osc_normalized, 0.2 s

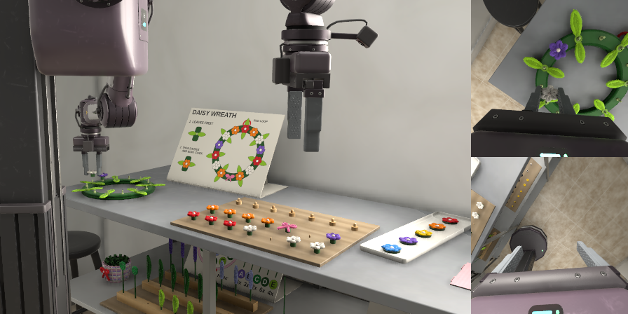R 392 -327 331, 0 0 -100, 0 -100 0, 110. L -115 651 68, 0 0 -100, 100 -9 0, 32. Base. Camera 236 -1038 434, 8 98 -18, 100 -8 1

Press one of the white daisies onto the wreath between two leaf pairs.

[0.000, 0.000, 0.000, 0.000, 0.000, 0.000, -1.00, -0.074, 0.021, 0.002, 0.000, 0.000, 0.000, 0.53, 0.000, 0.000, 0.000]
